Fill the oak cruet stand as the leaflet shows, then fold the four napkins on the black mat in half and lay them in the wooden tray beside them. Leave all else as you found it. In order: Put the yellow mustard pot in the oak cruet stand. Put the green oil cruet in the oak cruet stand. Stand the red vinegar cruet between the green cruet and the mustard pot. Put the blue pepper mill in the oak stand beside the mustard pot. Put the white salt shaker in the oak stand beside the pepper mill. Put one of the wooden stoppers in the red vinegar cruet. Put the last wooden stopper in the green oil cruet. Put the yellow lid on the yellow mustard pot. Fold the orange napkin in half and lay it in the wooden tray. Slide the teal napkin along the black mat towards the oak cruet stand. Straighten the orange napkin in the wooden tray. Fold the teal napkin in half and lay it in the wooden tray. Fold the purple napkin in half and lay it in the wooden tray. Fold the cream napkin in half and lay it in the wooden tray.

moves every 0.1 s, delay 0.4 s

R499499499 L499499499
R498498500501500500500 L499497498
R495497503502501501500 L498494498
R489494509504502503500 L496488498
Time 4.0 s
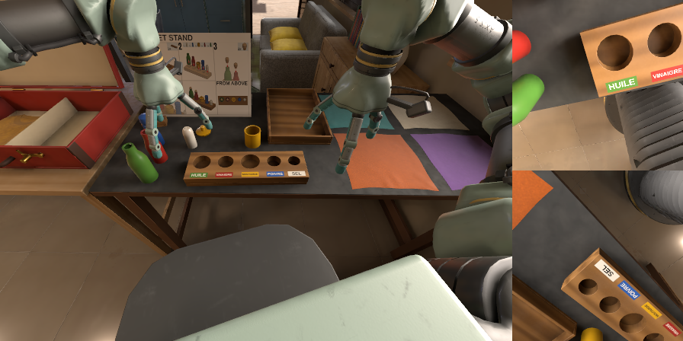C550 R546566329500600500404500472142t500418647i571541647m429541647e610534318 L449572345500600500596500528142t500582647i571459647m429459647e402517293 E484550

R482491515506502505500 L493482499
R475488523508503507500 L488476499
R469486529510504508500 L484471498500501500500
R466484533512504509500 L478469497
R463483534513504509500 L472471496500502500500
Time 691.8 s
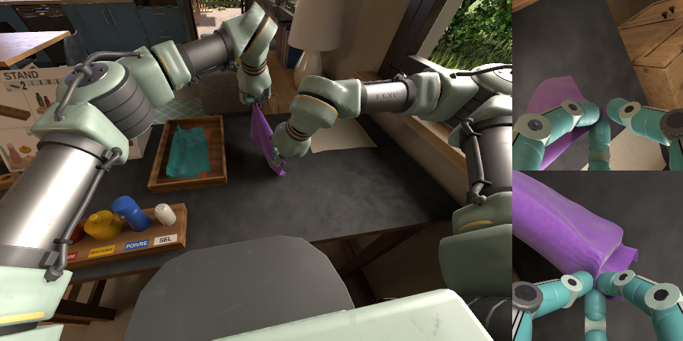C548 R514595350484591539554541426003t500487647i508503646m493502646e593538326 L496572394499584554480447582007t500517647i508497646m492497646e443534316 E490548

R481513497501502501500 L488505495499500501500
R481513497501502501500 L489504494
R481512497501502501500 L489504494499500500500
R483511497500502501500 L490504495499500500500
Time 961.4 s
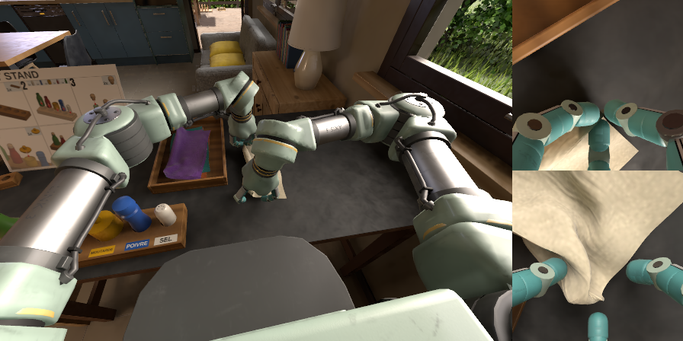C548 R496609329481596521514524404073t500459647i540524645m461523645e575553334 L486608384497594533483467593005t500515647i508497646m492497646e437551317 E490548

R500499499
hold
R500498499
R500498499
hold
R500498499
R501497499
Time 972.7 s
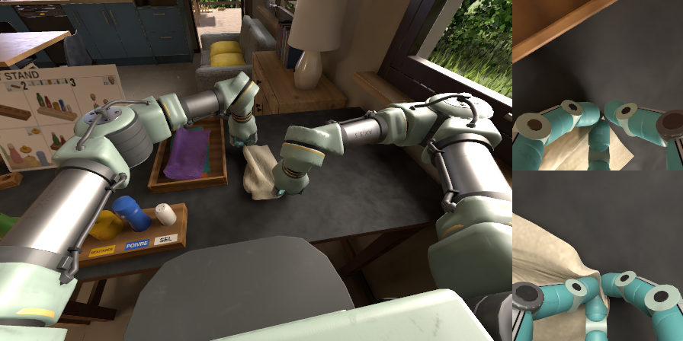C548 R519614335497596527513528405000t500493643i508505646m492503646e590550328 L487609384497594533483467593005t500515647i508497646m492497646e437551317 E490548

R500500499i491489493
R500499499
R499497499500500500500i491488493
R499494498500500501500
R498490498i492487492
R497487498500500502500i493493496
R497485498i495495497
R497485498500500502500i495496498
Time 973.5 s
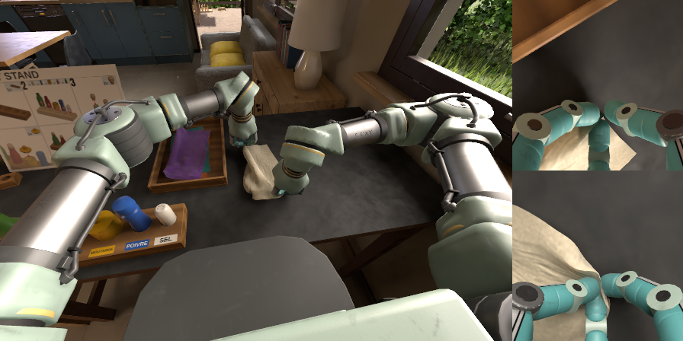C548 R519614335496596527513527405000t500493642i508505646m492503646e590550328 L487609384497594533483467593005t500515647i508497646m492497646e437551317 E490548

R497484498
R497484498500499502500
R496484498
R495485498500499502500
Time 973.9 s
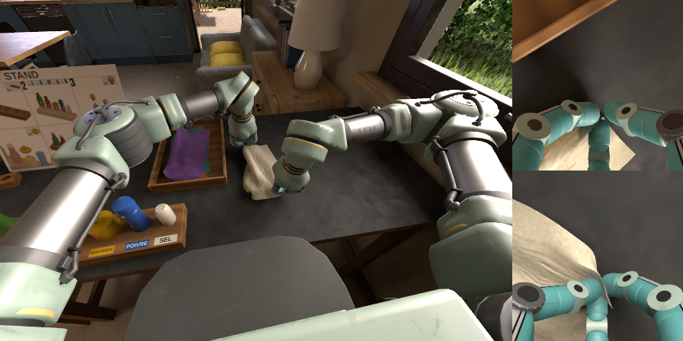C548 R519610335495596527513527405000t500497640i509507647m493504646e591548328 L486609384497594533482467593005t500515647i508497646m492497646e436551317 E490548

R494485498500500502500
R493485497499500502500
R492485497499500502500
R491485497499499502500
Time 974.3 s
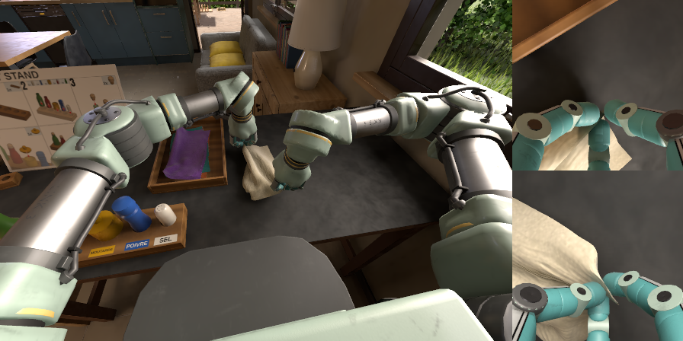C548 R518605334492596527513528405000t500499639i509508648m493505646e591546328 L486609384496594533483467593005t500515647i508497646m492497646e436551317 E490548

R491485498500499503500
R491485498
R490485498500499503500
R490485497
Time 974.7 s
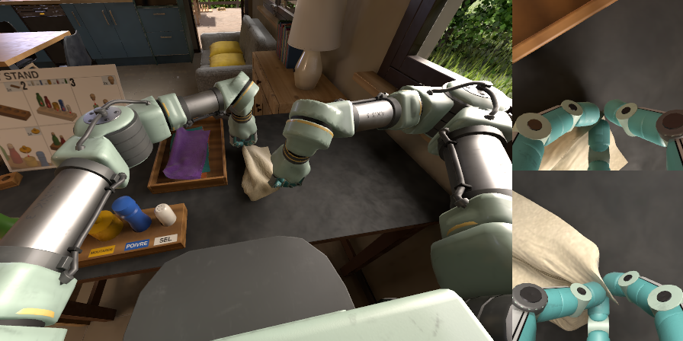C548 R515601334490596526513527405000t500499639i509508648m493505646e590544328 L486609384497594533483467593005t500515647i508497646m492497646e436551317 E490548

R490486497500499503500
R490486497500499503500
R490487497
R489488497499500503500
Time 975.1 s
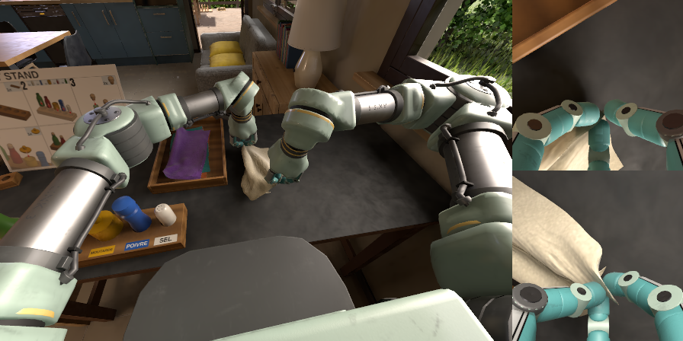C548 R512596334487596526513527405000t500499639i509508648m493505646e589542328 L486609384496594533483467593005t500515647i508497646m492497646e436551317 E490548

R489488497499500503500
R489489497500499503500
R489489497500499503500
R490490497
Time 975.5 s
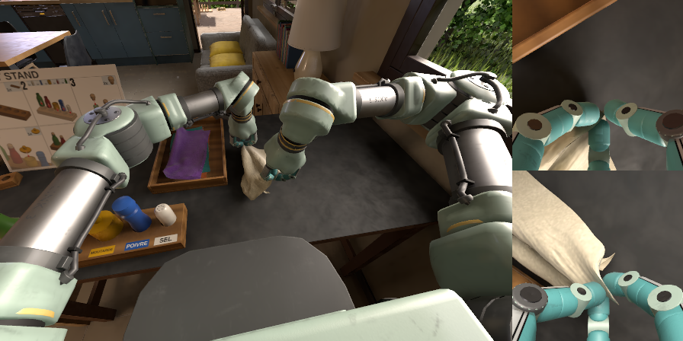C548 R509592333484595525513527405000t500499639i509508648m493505646e587540329 L487609384496594533483467593005t500515647i508497646m492497646e436551317 E490548

R491491497500500502500
R494493498
R496495498500500501500e499497500
hold
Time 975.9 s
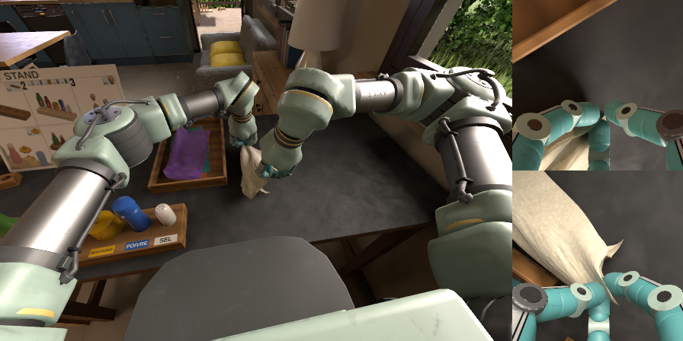C548 R506589332480595525513527405000t500499639i509508648m493506647e586540329 L487609384497594533483467593005t500515647i508497646m492497646e436551317 E490548

hold
hold
hold
R499497499 L499497499
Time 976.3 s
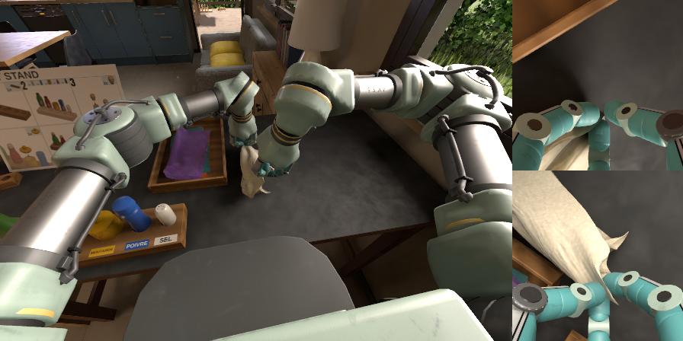C548 R505588332479595525512527405000t500499639i509508648m493506647e585538330 L487609384497594533483467593005t500515647i508497646m492497646e437551317 E490548

R498495499 L499495499
R498491499 L500492499500500499500
R498488498 L500489499
R498484498 L500486498
R497482498499499500500 L500483498500500499500
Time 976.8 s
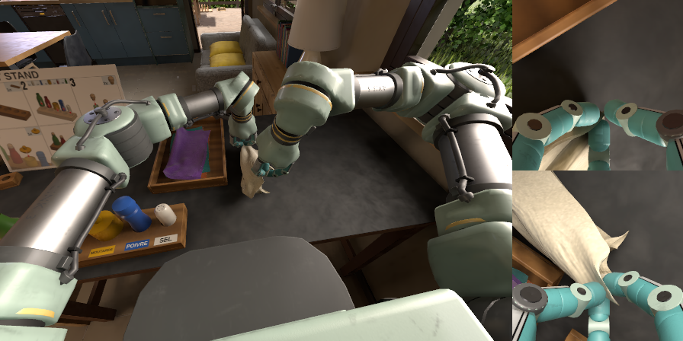C548 R504587332479595524512527405000t500499639i509508648m493506647e585538330 L486608384496594533483467593005t500515647i508497646m492497646e437551317 E490548

R497481498 L501482498
R497480498 L501481499501500499500
R497480498 L501481499501500499500
R497480498 L501481499e503495500
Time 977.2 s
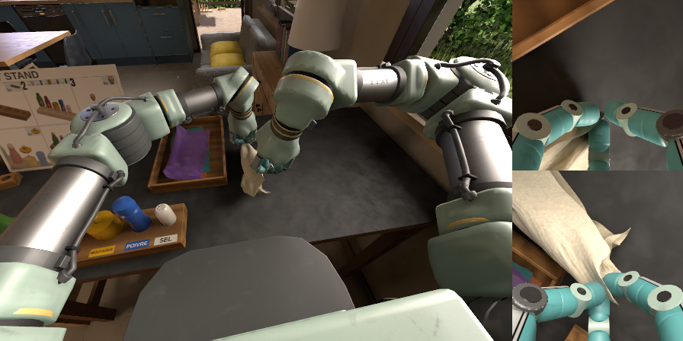C548 R504583332479595524512527405000t500499639i509508648m493506647e584535329 L487605384497594533482467593005t500515647i508497646m492497646e436548317 E490548

R497480498 L501481499500500499500
R497480499 L501481499500500498500
R497479499499500500500 L501481499
R497480498 L500482499
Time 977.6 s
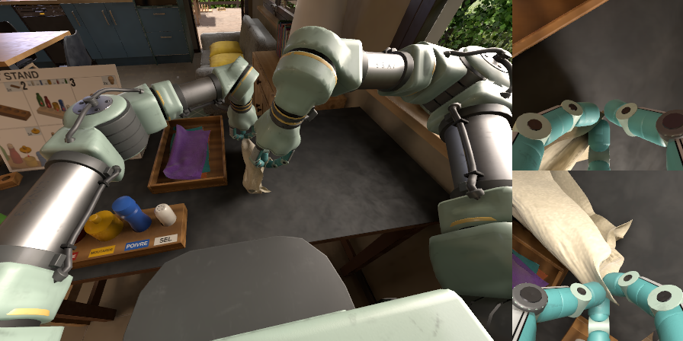C548 R503577332479595523513527404000t500499639i509508648m493506647e584532329 L487599384498594534482467593005t500515647i508497646m492497646e436545317 E490548

R497480498 L500481499500500499500
R498480498 L501481498
R498480499 L501480498501500498500
R498481499 L501481498
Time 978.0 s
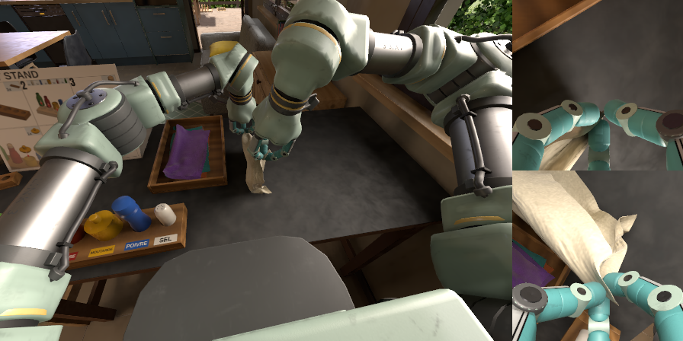C548 R503571332479595523513526404000t500499639i509508648m493506647e583527328 L488593384500594533481467593005t500515647i508497646m492497646e437542316 E490548

R498481498499500500500 L500481499501500498500
R498481498 L500481499
R498480498 L500481499500500498500
R498480499 L501481498
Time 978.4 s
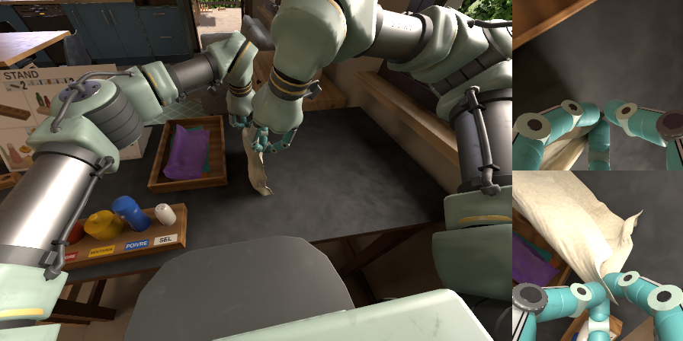C548 R502565332479595522513525404000t500499639i509508648m493506647e582524327 L489587384501594534481467592005t500515647i508497646m492497646e437539316 E490548

R498481499500500501500 L501480498
R498481498 L501481499500500499500
R499482498 L501482499500500498500
R499484499499500500500 L500484499
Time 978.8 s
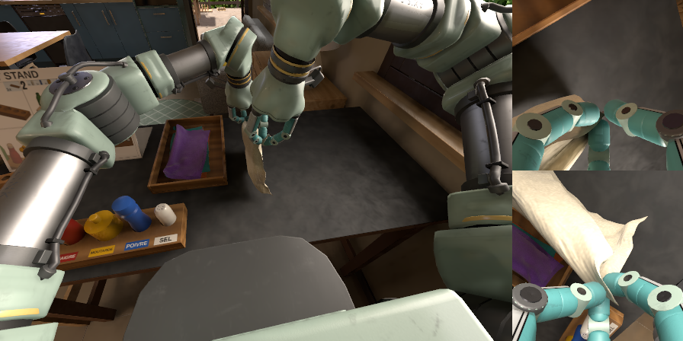C548 R502559331479595522513525404000t500499639i509508648m493506647e581520326 L489582384503594534480467592005t500515647i508497646m492497646e437536316 E490548

R498488499 L499487499
R498491499 L499491498
hold
hold
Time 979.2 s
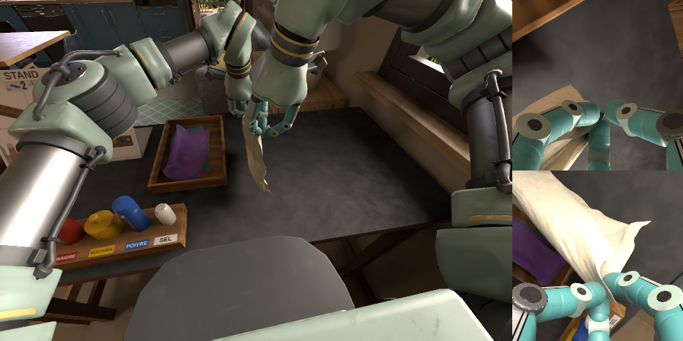C548 R502554331478595521513524404000t500499639i509508648m493506647e581517325 L490576385504594534480467592005t500515647i508497646m492497646e438532315 E490548

hold
hold
hold
hold
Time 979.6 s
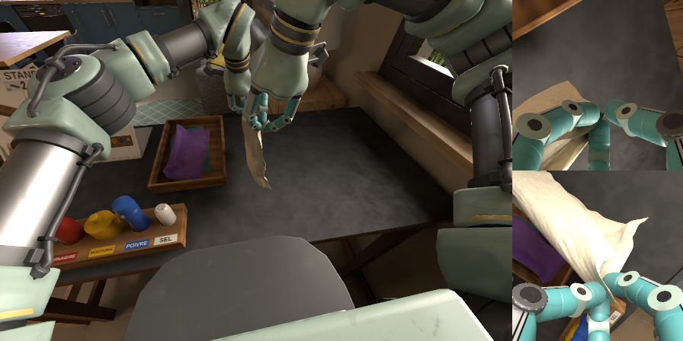C548 R501552331478595520513524404000t500499639i509508648m493506647e581516325 L490574384505594534480468592005t500515647i508497646m492497646e438531315 E490548

hold
hold
hold
hold
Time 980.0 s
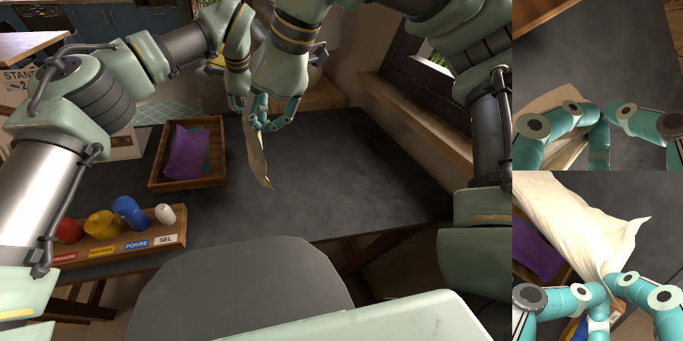C548 R501552331478595520513524404000t500499639i509508648m493506647e581516325 L490574384505594534480468592005t500515647i508497646m492497646e438531315 E490548

hold
hold
hold
hold
